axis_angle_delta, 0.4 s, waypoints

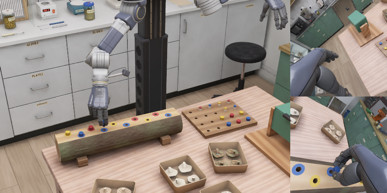R 535 -568 1014, 0 0 -100, 88 -48 0, 12, tips 15 32 124, 24 58 125, 6 60 125, -10 42 59, -21 40 53. L 458 319 1237, 0 0 -100, -100 0 0, 96, tips 15 12 123, 21 -106 124, 4 -106 125, -13 -107 122, -28 -104 102. Base. Camera 1801 -1053 1915, -76 40 -51, 47 88 -1

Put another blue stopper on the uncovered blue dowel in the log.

right position: -0.1 0.0 -2.4; rotation: -0.67 -0.65 -0.36 0.1; gripper: 0.0; thumb: 0.0 0.5 0.0; index: 0.0 -0.1 0.0; middle: 0.0 -0.4 -0.2; ring: 0.0 0.0 0.0; little: 0.0 0.0 0.0
left position: 0.0 0.0 0.0
base: 0.0 0.0 0.0
